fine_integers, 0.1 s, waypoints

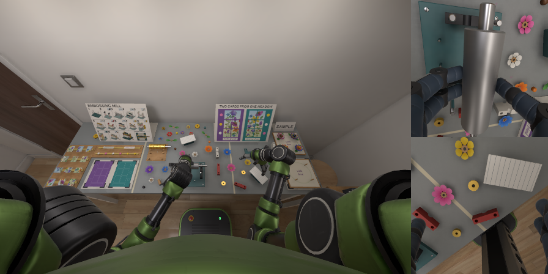R 391 -270 184, 0 1 -100, -60 -80 0, 126, tips 0 -74 145, 12 72 147, -12 73 147. L 396 102 163, 26 -1 -97, 97 0 26, 33, tips 0 25 145, 12 -25 146, -12 -25 146. Base. Head 0 57. Camera 102 0 938, 54 0 -84, 0 -100 0
39066,-27034,18377,-29734,9927,105,12610,0,-7389,14520,1151,7228,14708,-1152,7269,14673,39612,10163,16258,20814,20768,2653,3252,0,2480,14474,1152,-2478,14588,-1151,-2487,14593,0,0,0,-1,10002

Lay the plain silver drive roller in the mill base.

37606,-34711,10801,-28294,13753,-2,12610,0,-7362,14569,1152,7233,14720,-1151,7205,14658,39563,10178,16280,20910,20646,2714,1790,0,211,13627,1151,-335,13813,-1151,-451,13915,4,-100,-1,-56,10003
